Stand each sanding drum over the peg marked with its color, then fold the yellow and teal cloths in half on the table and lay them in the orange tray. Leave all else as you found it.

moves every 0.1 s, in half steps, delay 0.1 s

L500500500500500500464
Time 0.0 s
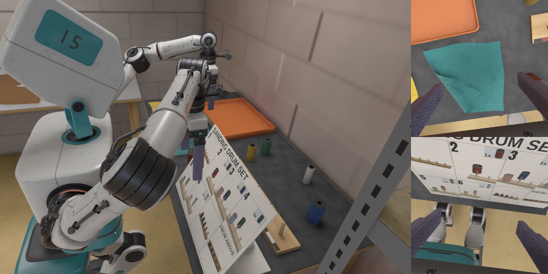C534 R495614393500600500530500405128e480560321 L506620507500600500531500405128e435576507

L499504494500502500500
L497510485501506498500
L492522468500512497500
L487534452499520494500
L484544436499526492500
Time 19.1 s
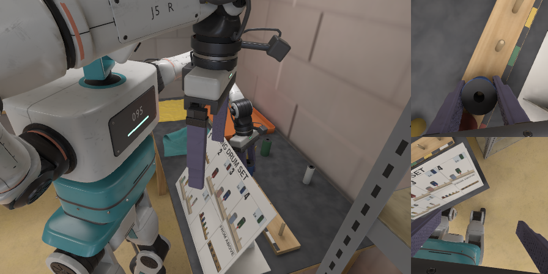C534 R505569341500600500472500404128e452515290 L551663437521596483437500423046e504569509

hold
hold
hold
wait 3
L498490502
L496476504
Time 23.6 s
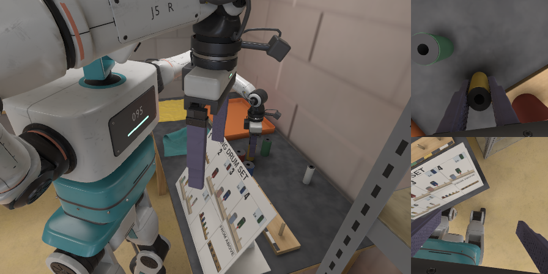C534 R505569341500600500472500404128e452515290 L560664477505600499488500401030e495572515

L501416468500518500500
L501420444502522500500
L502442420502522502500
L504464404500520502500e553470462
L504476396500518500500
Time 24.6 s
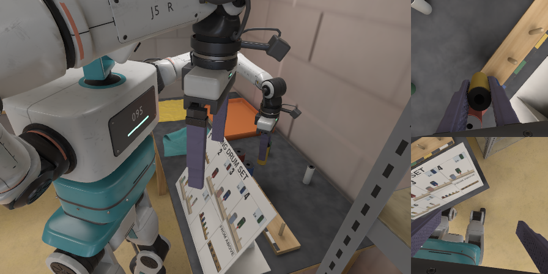C534 R505569341500600500472500404128e452515290 L561640432504600498452500412030e519561493

L505514394498520500500e549494420
L504520398498518500500
L504522406498516498500
L503520418498516498500
L503514442498512500500
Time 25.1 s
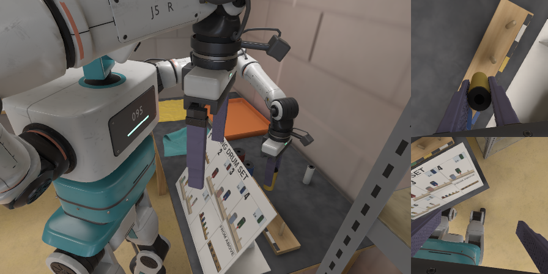C534 R505569341500600500472500404128e452515290 L562645402504600497436500423030e530562471

L503508466498506500500
L501504486
hold
hold
hold
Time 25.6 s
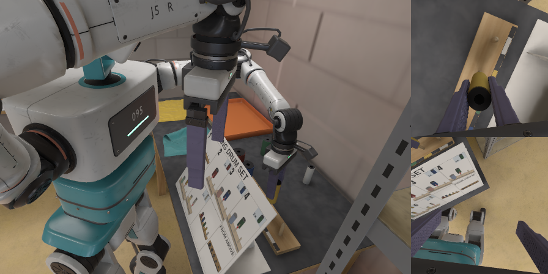C534 R505569341500600500472500404128e452515290 L563646397504600496434500425030e531563467

hold
L498508502
L498520502
L500530502
L500538500
L500550500
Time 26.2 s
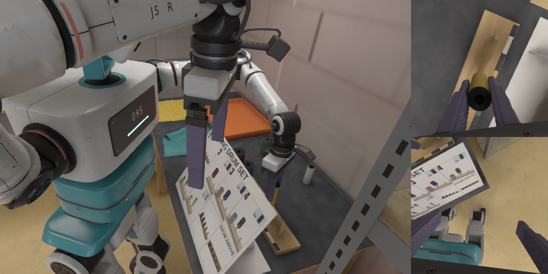C534 R505569341500600500472500404128e452515290 L563651398504600496434500425030e532566467

L500556500
L500546500
L500532500500500500522
L500516500
hold
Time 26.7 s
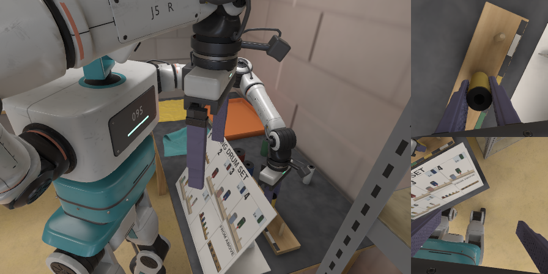C534 R505569341500600500472500404128e452515290 L562664398504600496434500425032e533571465

hold
hold
hold
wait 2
L500488500e500488498
L500472502
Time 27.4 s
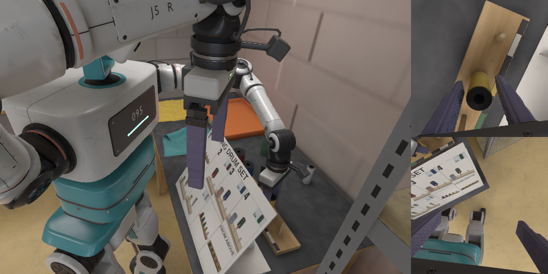C534 R505569341500600500472500404128e452515290 L562663398504600496434500425054e532570465

L500450502
L502432504500498500510
L518438520500492498500
L539456537498486494500
L560482553497478492500
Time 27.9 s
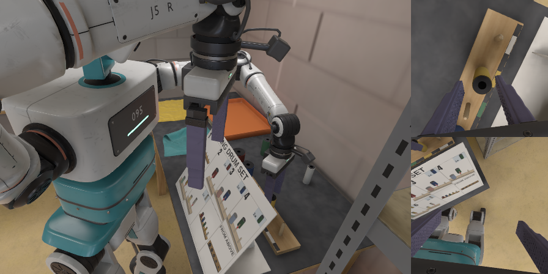C534 R505569341500600500472500404128e452515290 L567648402507600496439501421064e530563471

L575500564495472490500
L581508571495470490500e487506535
L582508573497470490500e490504525
L582506573497470488500e492510521
L580508573495470488500e492510519
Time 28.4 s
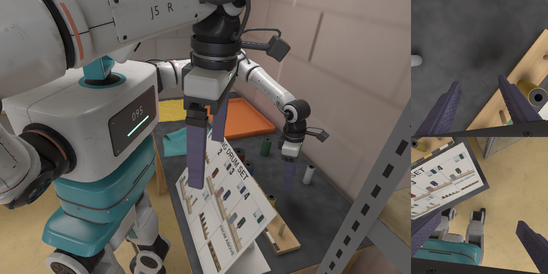C534 R505569341500600500472500404128e452515290 L589649421518598495463502407064e528565479

L580508573495470488500
L581508571497470488500
L573506564497472488500
L564504555497478490500
L545502540499484492500
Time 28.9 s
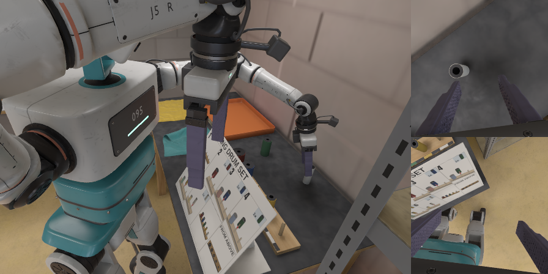C534 R505569341500600500472500404128e452515290 L608651439528596497488500401064e527569480

L526502522498490496500
L513502511500496498500
hold
hold
hold
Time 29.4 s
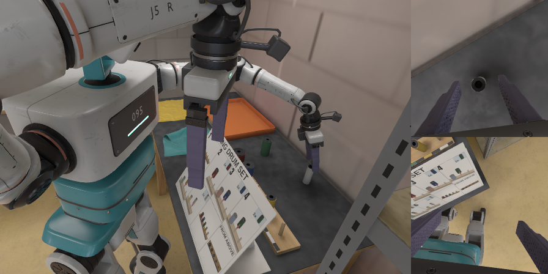C534 R505569341500600500472500404128e452515290 L613651444530595498494500400064e528570479

L500508500
L502518500
L506534500
L508548499
L508556501
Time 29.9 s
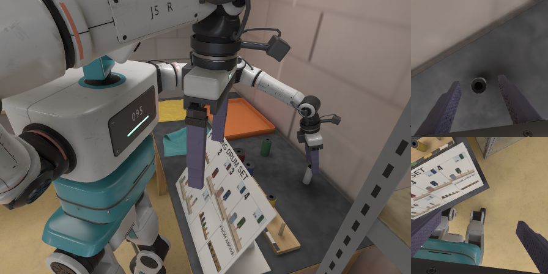C534 R505569341500600500472500404128e452515290 L614658444530595498494500400064e529574477

L508552501
L506536500
L504520500500500498460
L502510500500500498460
L500506500500500500460
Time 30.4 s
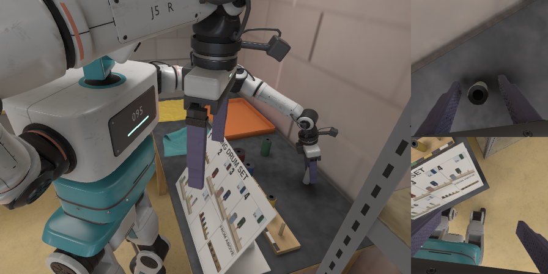C534 R505569341500600500472500404128e452515290 L616667444531595498494500400064e530579474

hold
L500500500500500500471
hold
hold
hold
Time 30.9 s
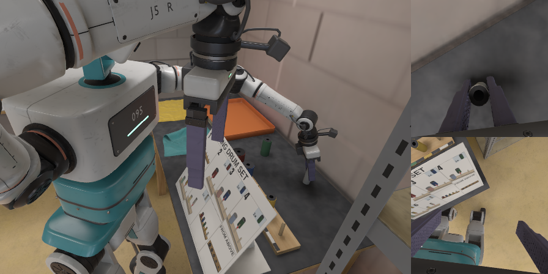C534 R505569341500600500472500404128e452515290 L616668444531595498494500400025e530579474

hold
hold
L500490498500502500493
L498476496500506500504
L493456487500512500500
L484440477500518500500
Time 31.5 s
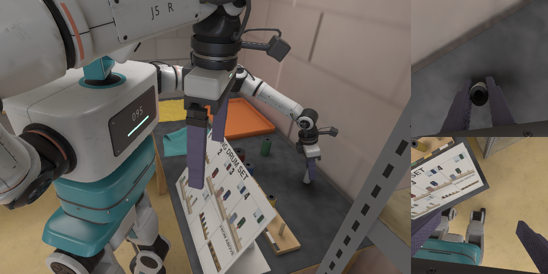C534 R505569341500600500472500404128e452515290 L615664443531595497490500400023e529576476

L469438457500524502500
L457448434500528502500e495462510
L450464422500528500500
L447476417500526500500
L445480417500524502500
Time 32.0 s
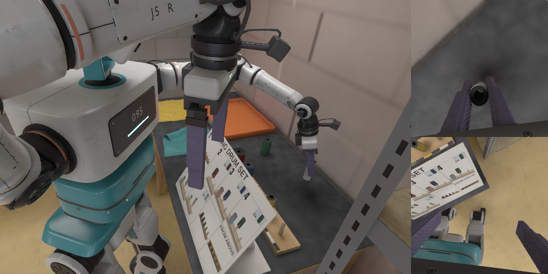C534 R505569341500600500472500404128e452516290 L605650427530595490467501406024e528568479

L445480415500524502500
L445482413498526500500
L443484415498526500500
L443490415500524502500
L443496415500524502500
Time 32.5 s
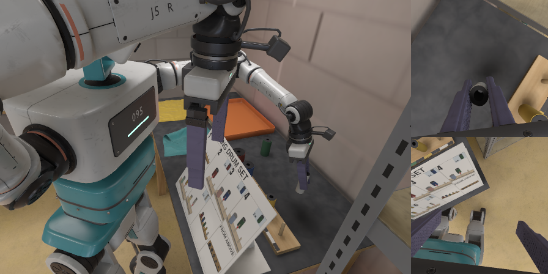C534 R505569341500600500472500404128e452516290 L588645401526595483443500417024e530565474

L443500413500526500500e511492463
L445500417500526500500e512492457
L450502426500522500500e509496461
L457502436498518502500e509502463
L470502455498514502500
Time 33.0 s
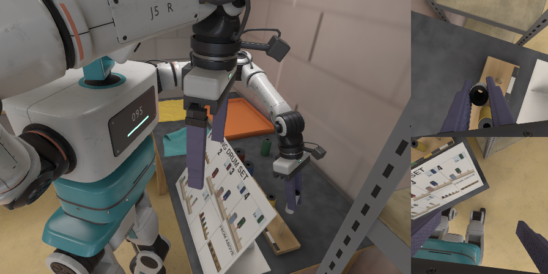C534 R505569341500600500472500404128e452515290 L574645381522595478428501431024e533564462

L482502474500508500500
L493500487
hold
hold
hold
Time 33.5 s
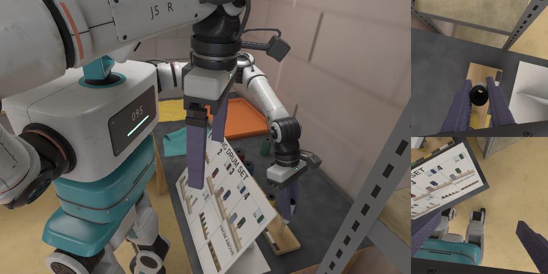C534 R505569341500600500472500404128e452515290 L571646375520595477424500435024e533564460

hold
L500510502
L500522502
L502532500
L500538500
L500550500
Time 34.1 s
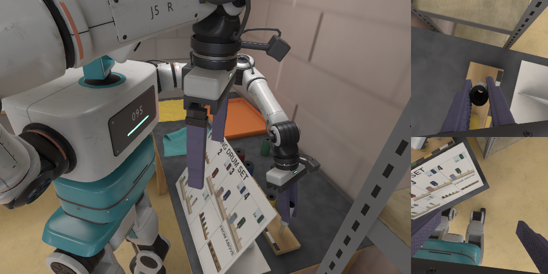C534 R505569341500600500472500404128e452515290 L571651376520595477424500434024e533567459

L500556500
L500548500
L500532500498500500522
L500516500
L500506500
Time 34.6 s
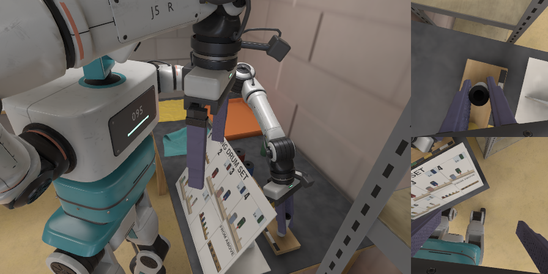C534 R505569341500600500472500404128e452515290 L571663376520595476424500435026e534573458

L500500500
hold
hold
hold
hold
L498488502
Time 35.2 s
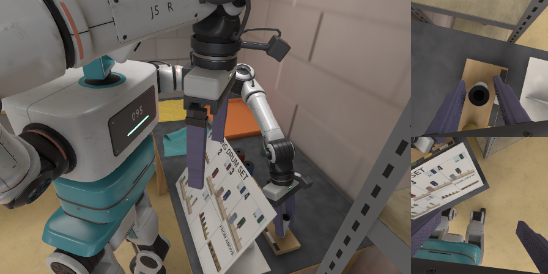C534 R505569341500600500472500404128e452515290 L571663376520595476424500435047e534573458

L496474504
L493452507
L493436515502500500530
L495436536502494502500e489456537
L497446558502488504500e484462553
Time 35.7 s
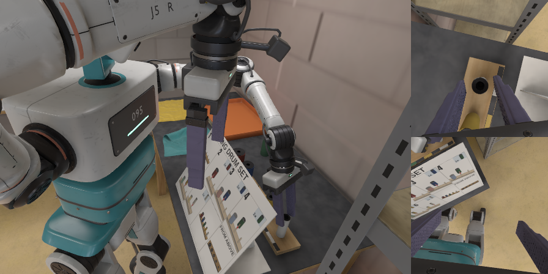C534 R505569341500600500472500404128e452515290 L569650380520595477426500433047e532565464

L503468583502482506500
L510488599504478506500
L512494603503476508500
L510494603503474508500
L510496605504474506500
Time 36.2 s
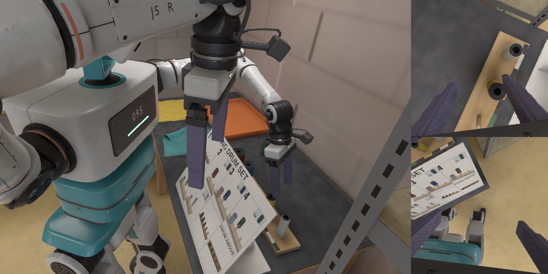C534 R505569341500600500472500404128e452515290 L572644409519597484444497417077e525563483

L510496605504476506500e468494554
L512498605503476508500e466498551
L512502603503474508500e466506547
L510506603505474506500
L510506603505476506500
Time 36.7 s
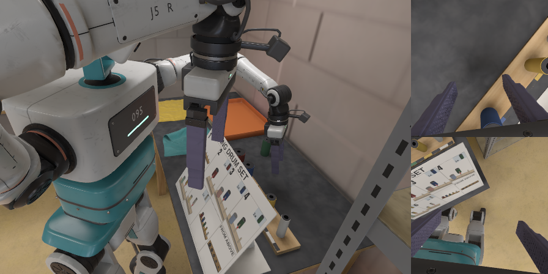C534 R505569341500600500472500404128e452516290 L574645436516598490463496407077e515564498

L510508605504476506500
L510512603504474506500
L512514603504474506500
L510516603503474508500
L510516603503476508500e483502515
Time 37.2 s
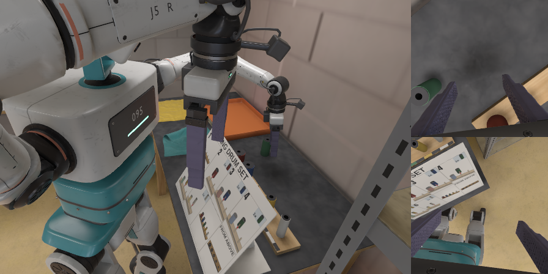C534 R505569341500600500472500404128e452515290 L577648465510599496487497401077e507568507

L510514599504476506500
L509512591506478504500
L506512579504480504500
L506508555502486504500
L503506532502492502500
